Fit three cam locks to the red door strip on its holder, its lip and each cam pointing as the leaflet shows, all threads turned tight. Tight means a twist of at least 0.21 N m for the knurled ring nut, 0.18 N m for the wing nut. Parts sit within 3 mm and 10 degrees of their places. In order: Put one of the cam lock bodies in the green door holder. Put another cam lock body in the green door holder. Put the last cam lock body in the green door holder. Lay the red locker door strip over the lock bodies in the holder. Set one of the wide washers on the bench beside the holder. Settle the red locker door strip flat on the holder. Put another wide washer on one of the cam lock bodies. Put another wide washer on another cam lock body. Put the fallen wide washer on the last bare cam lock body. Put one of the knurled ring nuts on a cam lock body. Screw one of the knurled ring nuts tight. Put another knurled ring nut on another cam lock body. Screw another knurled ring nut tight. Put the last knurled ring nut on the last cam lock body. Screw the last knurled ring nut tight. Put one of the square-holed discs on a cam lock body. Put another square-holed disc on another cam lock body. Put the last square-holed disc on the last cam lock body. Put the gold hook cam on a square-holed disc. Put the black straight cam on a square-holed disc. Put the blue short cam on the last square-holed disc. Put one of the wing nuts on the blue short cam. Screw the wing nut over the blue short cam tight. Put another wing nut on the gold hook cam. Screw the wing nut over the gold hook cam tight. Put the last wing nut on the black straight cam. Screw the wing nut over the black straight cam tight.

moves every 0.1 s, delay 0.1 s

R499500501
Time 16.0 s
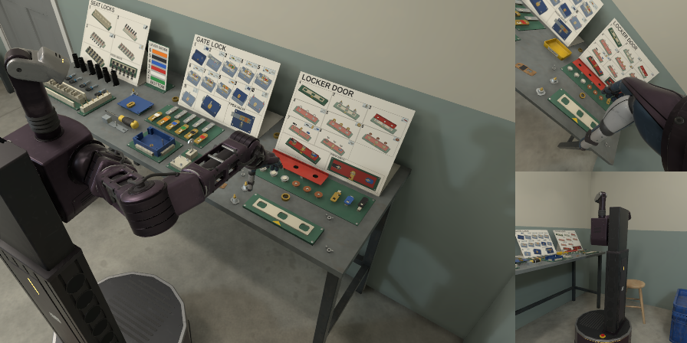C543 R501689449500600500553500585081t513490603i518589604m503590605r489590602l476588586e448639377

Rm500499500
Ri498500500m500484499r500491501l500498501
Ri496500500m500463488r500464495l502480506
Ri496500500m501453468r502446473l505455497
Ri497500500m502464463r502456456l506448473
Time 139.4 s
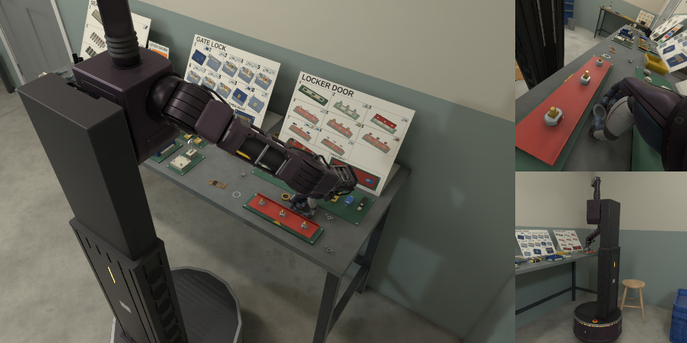C543 R533748467477593471420499559013t514520590i514555592m505537562r492534555l482533550e526669431

Rt501505499i501495498r500500497
Rm500500497l500500498
Rm500500497r500500498l500500498
Rr500500498
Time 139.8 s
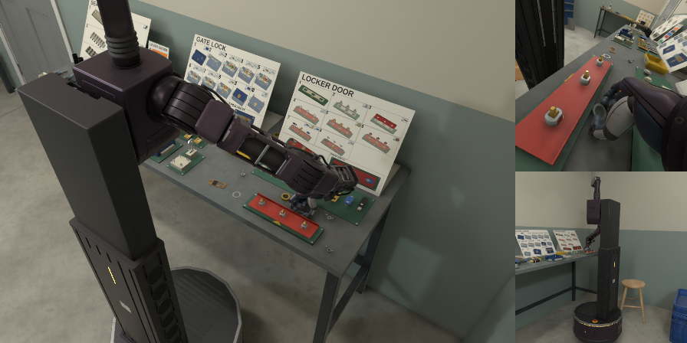C543 R533748467477593471420499559013t515521591i515556592m505537558r492534552l482533547e526669431

Rt500504498m500500497r500500498l501501498
hold
Rm500500498r500500498l500501498
R498500500
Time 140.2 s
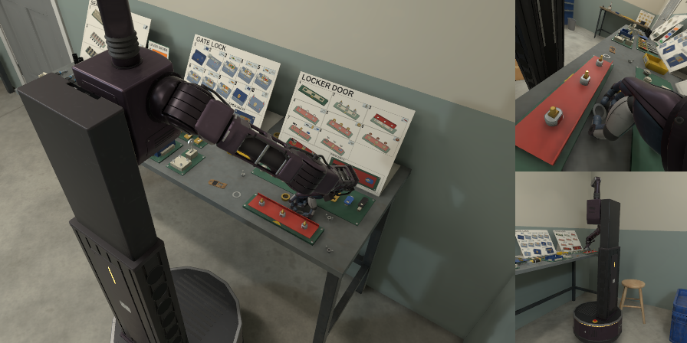C543 R533748467477593471420499559013t515521591i515556592m505537555r492534550l482534545e526669431

hold
Rm500501499r499501499
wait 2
R499496500
R499490500
R499480499
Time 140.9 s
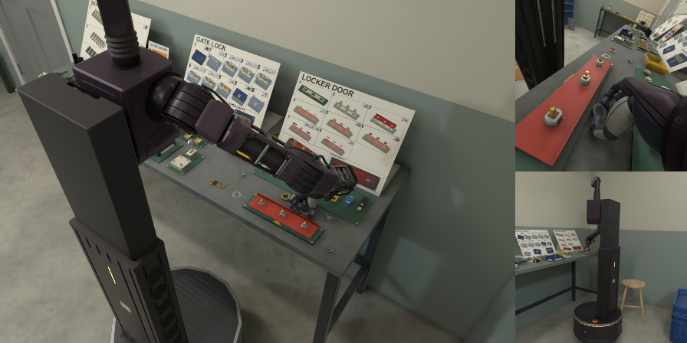C543 R533747467477593471419499559013t515521591i514556592m505538554r491535549l482534544e527668430

R499473496502501498500
R500469484509501493500e508467456
R501471471516501489500e505457442
R501483463518500487500
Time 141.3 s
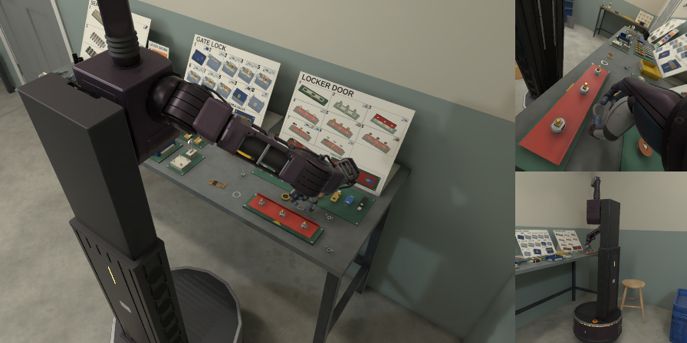C543 R533737463483596478420500560013t515521590i514556592m505538554r491535549l482534544e529656414

R501497462517500488500
R501509473513500491500
R501516484508500494500
R500515495
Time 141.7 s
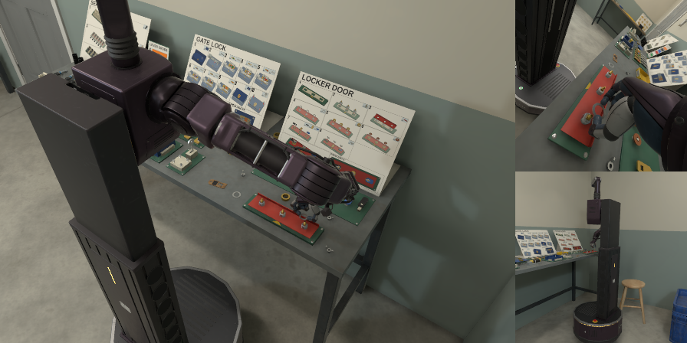C543 R534737451498600498420499560013t515522590i514556592m505538554r491535549l482534544e527648402

R499511499501500499500
hold
Rt499503499
R500500500
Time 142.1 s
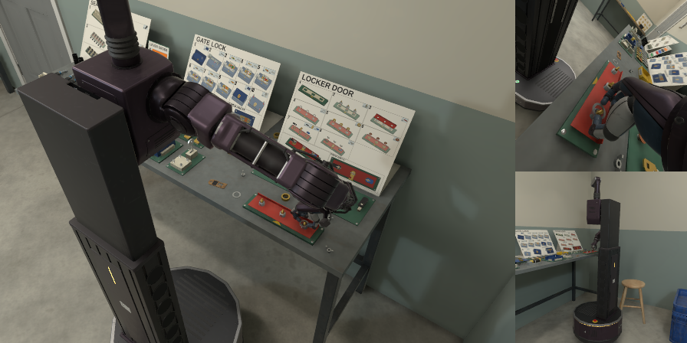C543 R534741450500600500420500560013t515522590i514556592m505538554r491535549l482534544e527650403

hold
hold
hold
hold
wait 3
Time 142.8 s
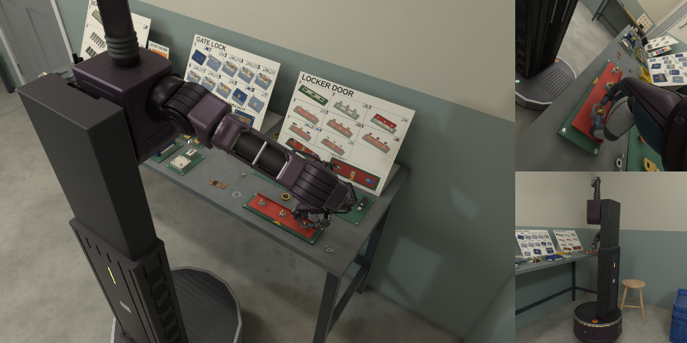C543 R535741450500600500420500560013t514522591i514556592m505538554r491535549l482534544e527650403

R499500501
R500500502500500499500
R500501502
R500501502
R500502501
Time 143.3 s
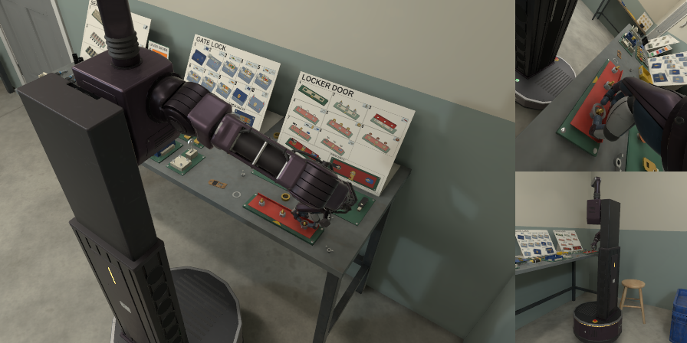C543 R535741451500600500420500560013t514522591i514556592m505538554r491535549l482534544e527650403

R499502501
R499504501
R499505500
R499505500
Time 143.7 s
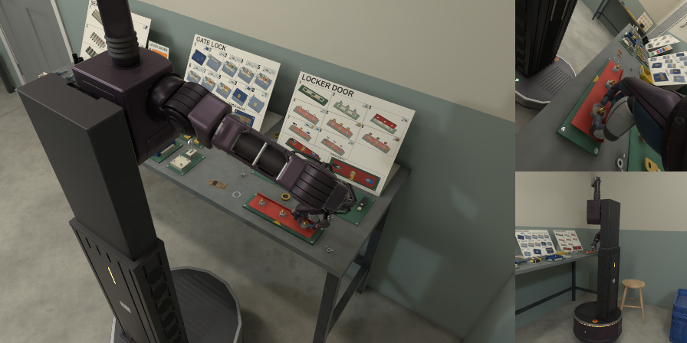C543 R535743451500600500420500560013t514522591i514556592m505538554r491535549l482534544e527651404

R499505500
R499504501
R499503501
hold
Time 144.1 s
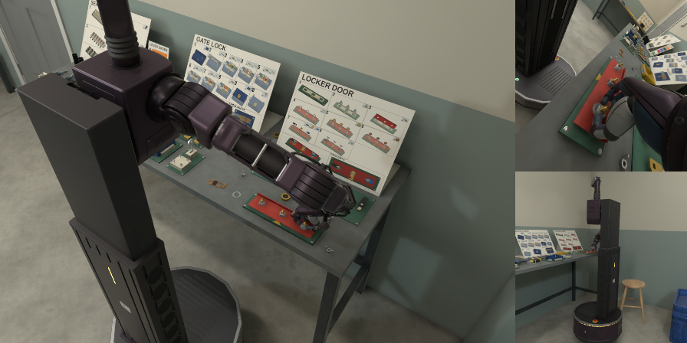C543 R535745451500600500420500560013t514522591i514556592m505538554r491535549l482534544e526653404

hold
R499500500
hold
hold
Rt500502499i501496498
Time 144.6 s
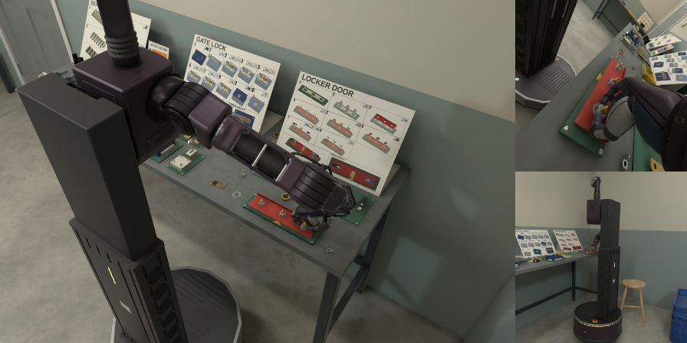C543 R535745451500600500420500560013t514522591i514556592m505538554r491535549l482534544e526653404

Rt500501500i500498500
Rt500499500i500501500
Rt500496500i500503500
Rt499494500i499506500
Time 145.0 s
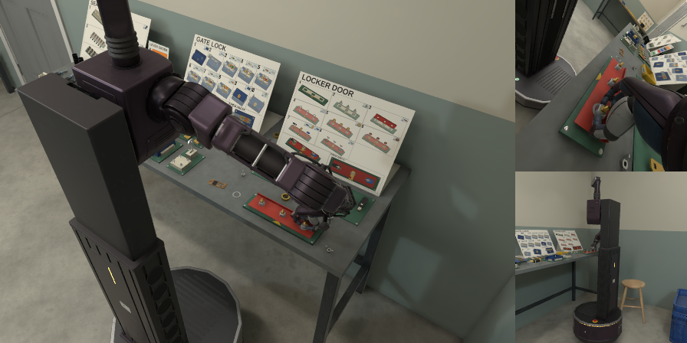C543 R535745451500600500420500560016t514519591i515558592m505538554r491535549l482534544e526653404

Ri499506500m500499504r500500502l500500501
Rm500499506
Rm500499506r500499505l500499504
Rm500500506
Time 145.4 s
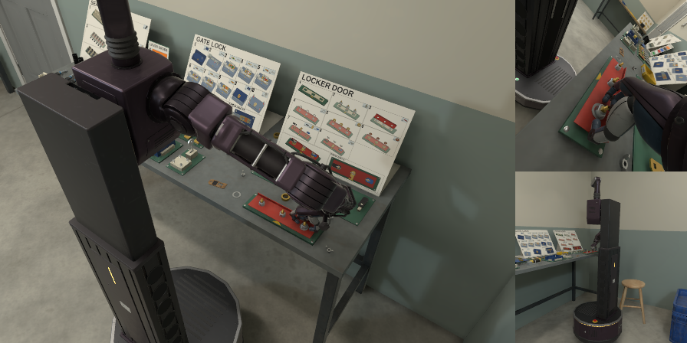C543 R535745451500600500420500560022t513515591i514563592m505537559r491534551l482534546e526653404

Rt501500500r500499504l501499503
R500498501m500500503l501499502
R500493501m500500501l500500501
R499487501m500500499r500500501l500500501
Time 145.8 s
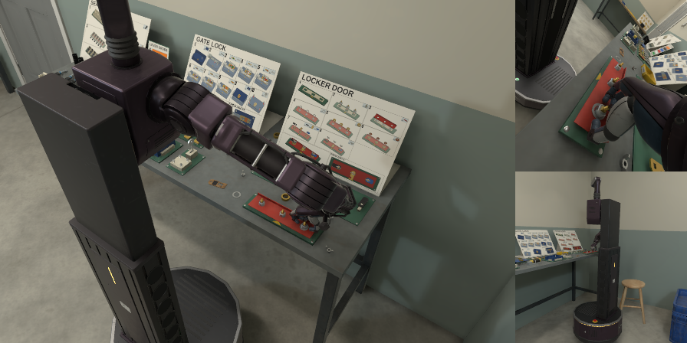C543 R535744451500600500420500560022t514515591i514563592m505536563r491533555l482532549e526652404

R496479505500502500500m500500499
R493473513500504500500
R486477529500510500500
R480485544500515500500
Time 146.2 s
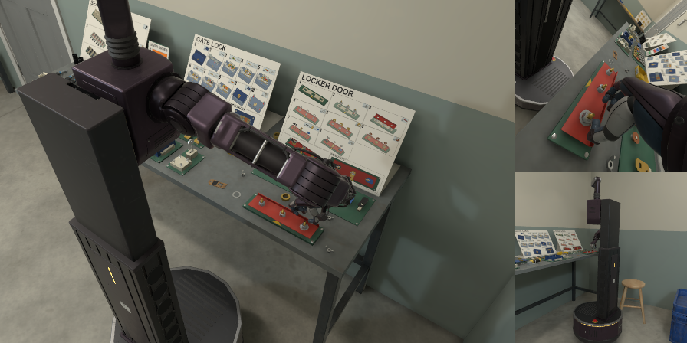C543 R533735456501600500424501565022t514515591i514563592m505537563r491534555l482533550e527646402

R475494553500520500500
R474498556500524500500
R473499555501526500500
R474499553501526501500
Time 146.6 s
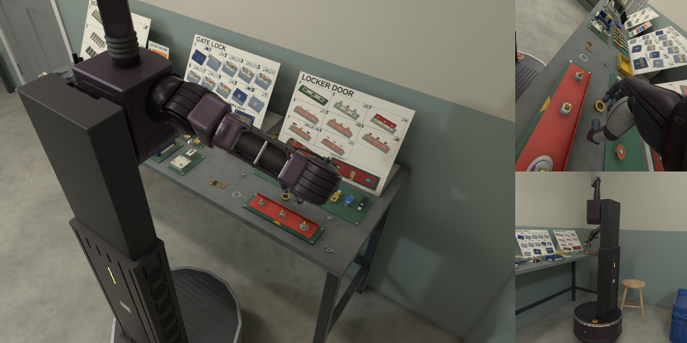C543 R523734477501600499447501585022t514515591i514563592m505537563r491534555l482533550e528651407

R474499552501525501500
R474499552500526500500
R474499553500526500500
R474500555501526500500
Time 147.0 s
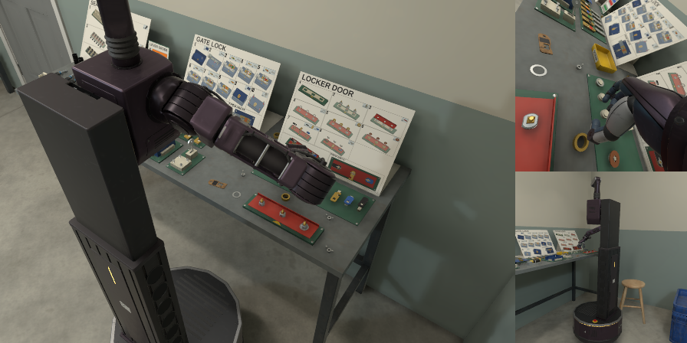C543 R513734498500600499479501598022t514515591i514563592m505537563r491534555l482533550e527662416

R477501553501524499500
R479504547500520499500
R484511535500515499500
R490519520500510500500
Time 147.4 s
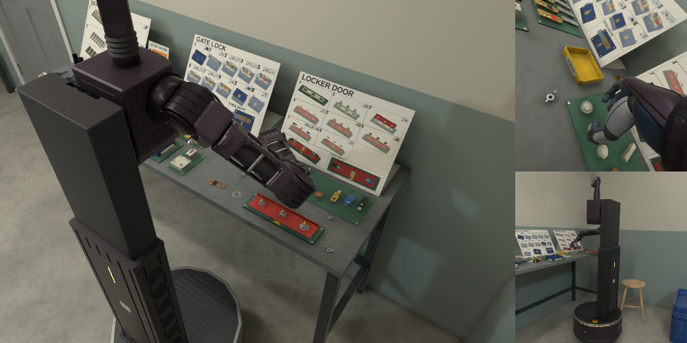C543 R505735517500600500506500600022t514515591i514563592m505537563r491534555l482533550e518679429

R495521508500506500500
R498516502
R499509500
hold
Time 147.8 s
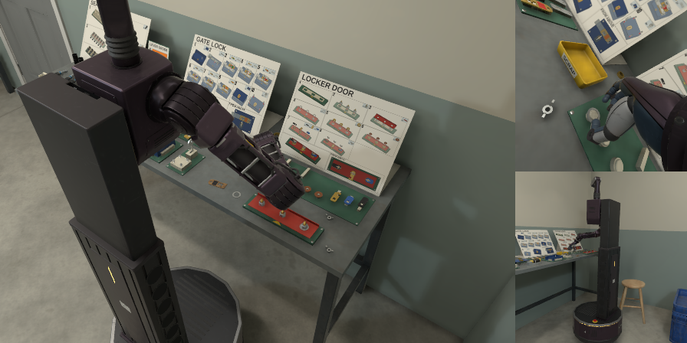C543 R504742519499600500512500599022t514515591i514563592m505537563r491534555l482533550e514683432

hold
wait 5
R500502501
R501505501500500499500
R500509501
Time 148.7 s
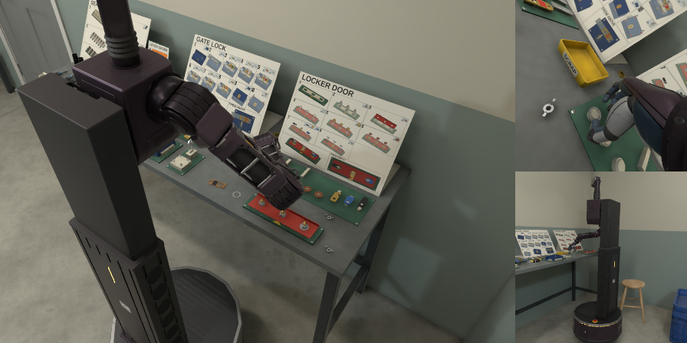C543 R505742519500600500511500599022t514515591i514563592m505537563r491534555l482533550e514683432

R500511500
R499508500
R499505500
R499502501
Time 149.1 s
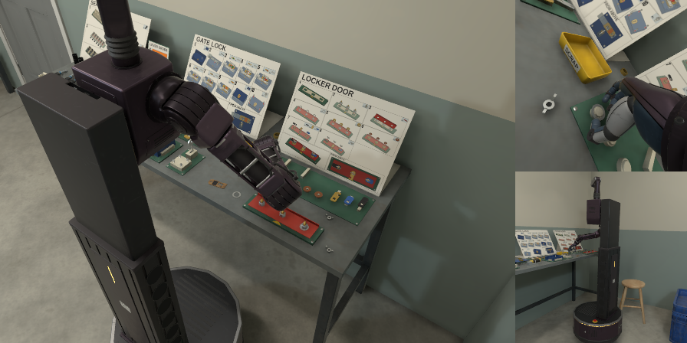C543 R505746519500600500512500599022t514515591i514563592m505537563r491534555l482533550e513685432

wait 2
R499500500
hold
Rt500506500i500495500
hold
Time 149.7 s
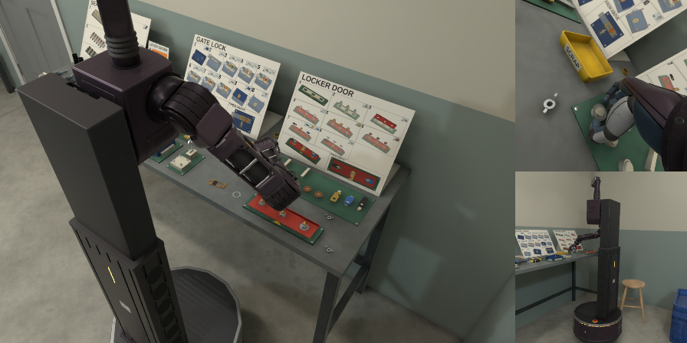C543 R505746519500600500511500599020t514516591i514562592m505537563r491534555l482533550e513685432

Ri501494500
Ri501494500
Ri501494500
Rt500498499i500498499
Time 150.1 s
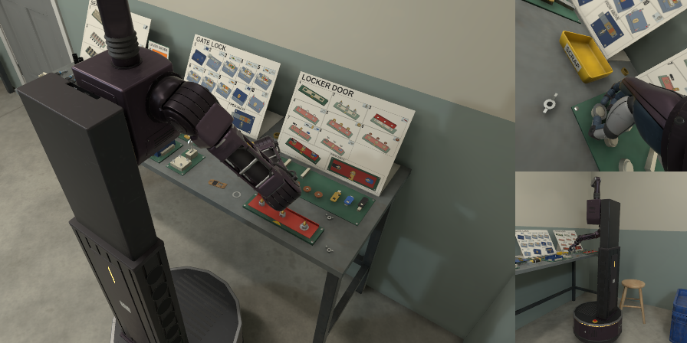C543 R505746519500600500511500599013t514520591i515556592m505536562r491534555l482533550e513685432

Rt500501499i500497498m500500498r500501498l500500499
Rt500502498m500500497r500500497l501500498
Rt501505499i501496499
Rt500503499i500497499m500500497r500500498l501500498
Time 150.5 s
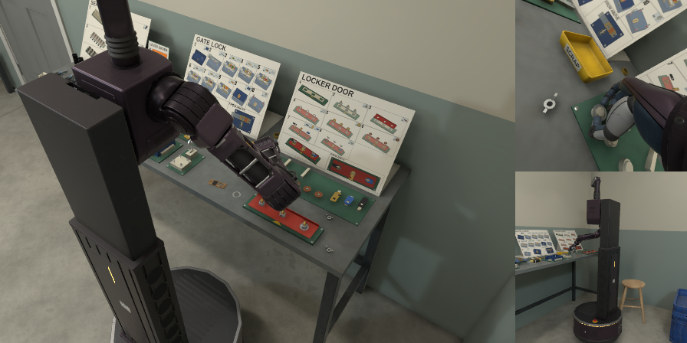C543 R505746519500600500511500599013t514520590i514555592m505537560r491534553l482533548e513685432

Rt500502499m500500497r500500498l500500498
Rr500501498
Rl500501499
R499499500
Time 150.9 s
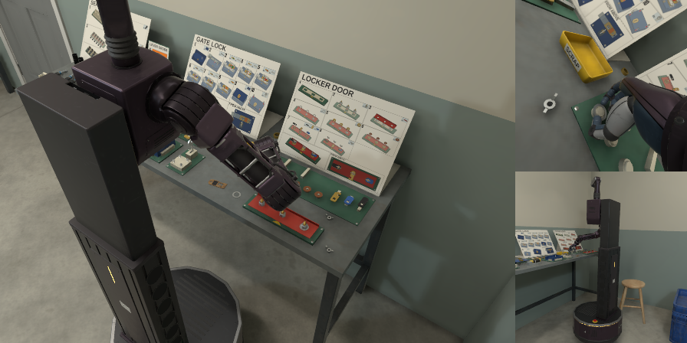C543 R505746519500600500511500599013t514521591i514556592m505537557r492534551l482533546e513685432

R499494500
R500487500
R501475495500498500500
R504468486500494500500
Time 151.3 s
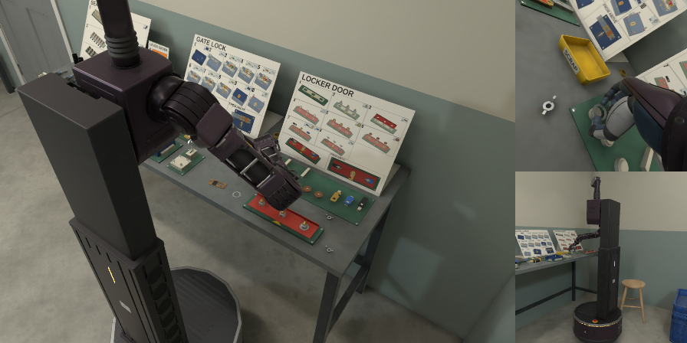C543 R505741519500600500511500599013t514521591i514556592m505537557r492535551l482534546e515683431

R508473466500487500500
R512484448500481500500
R514493437500476501500
R516498434499472501500t500502499i501495498
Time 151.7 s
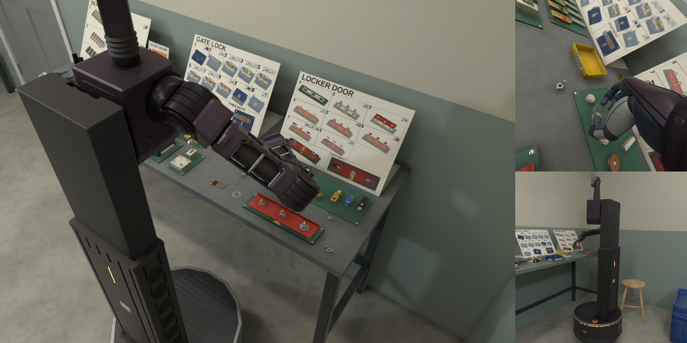C543 R509734501501600500487500599013t514521590i514556592m505537557r492535551l482534546e524667416

R516500438499473501500t500503499m500501499r500500499l500500499
R516500443500476500500i501494498m500501498r500501498l500501499
R515500445500478500500l500501498
R514502445500479500500
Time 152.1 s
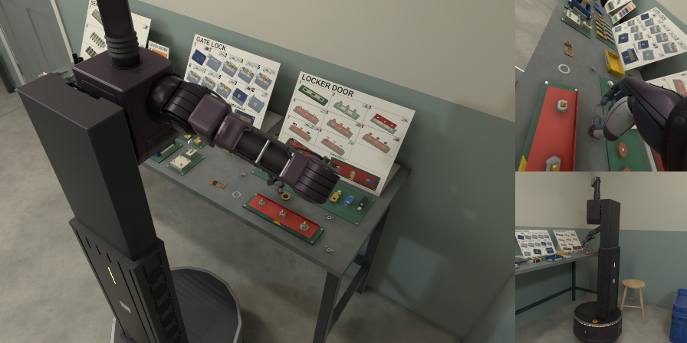C543 R515734477500600500454500589013t514521591i514556592m505538555r492535549l482534545e529649406

R511507454500483501500m500500499r500500499
R507515469500488501500
R504518484500492500500i501495498
R501516494t499501499i500496498m500500501r500500501l500500501
